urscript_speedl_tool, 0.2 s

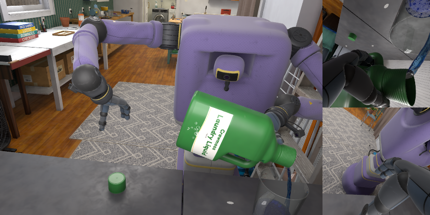R -139 375 654, 1 100 0, 60 0 80, 83, tips 17 -11 104, 26 92 107, 7 92 107. L 283 341 487, -29 -12 -95, 79 -59 -17, 74, tips 13 -3 107, 26 -92 106, 7 -92 106. Camera 579, 2 44 90, 100 -4 0

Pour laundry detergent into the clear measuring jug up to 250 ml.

speedl(in_tool([0.000, 0.000, 0.000, 0.00, 0.00, 0.00]), a=5) # right
rq_move(0) # right
set_thumb([0.000, 0.000, 0.000]) # right
set_index([0.000, 0.000, 0.000]) # right
set_middle([0.000, 0.000, 0.000]) # right
speedl(in_tool([0.000, 0.000, 0.000, 0.00, 0.00, 0.00]), a=5) # left
rq_move(73) # left
set_thumb([0.000, 0.000, 0.000]) # left
set_index([0.000, 0.000, 0.000]) # left
set_middle([0.000, 0.000, 0.000]) # left
